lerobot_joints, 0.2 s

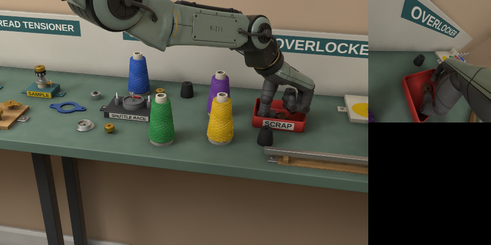R joints 19 43 32 -15 -39 24, 780 -256 11, 0 0 -100, 82 -57 0, 22, tips 22 28 128, 23 85 131, 8 52 86, -13 49 76. Torso joints 687. Camera -157 -558 546, 74 45 -50, 53 -85 1
{"j1.pos": 19.0, "j2.pos": 42.7, "j3.pos": 31.5, "j4.pos": -14.8, "j5.pos": -39.1, "j6.pos": 24.4, "grip.pos": 19, "thumb_x.pos": 22.2, "thumb_y.pos": 27.6, "thumb_z.pos": 128.5, "index_x.pos": 22.5, "index_y.pos": 84.8, "index_z.pos": 130.6, "middle_x.pos": 8.2, "middle_y.pos": 51.7, "middle_z.pos": 86.4, "ring_x.pos": -13.4, "ring_y.pos": 48.7, "ring_z.pos": 76.0, "t1.pos": 687.3}

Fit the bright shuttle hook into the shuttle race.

{"j1.pos": 19.0, "j2.pos": 41.1, "j3.pos": 37.0, "j4.pos": -13.7, "j5.pos": -42.8, "j6.pos": 22.9, "grip.pos": 19, "thumb_x.pos": 22.2, "thumb_y.pos": 28.0, "thumb_z.pos": 128.5, "index_x.pos": 22.7, "index_y.pos": 84.4, "index_z.pos": 131.1, "middle_x.pos": 8.2, "middle_y.pos": 52.7, "middle_z.pos": 89.2, "ring_x.pos": -13.4, "ring_y.pos": 48.3, "ring_z.pos": 78.2, "t1.pos": 687.3}
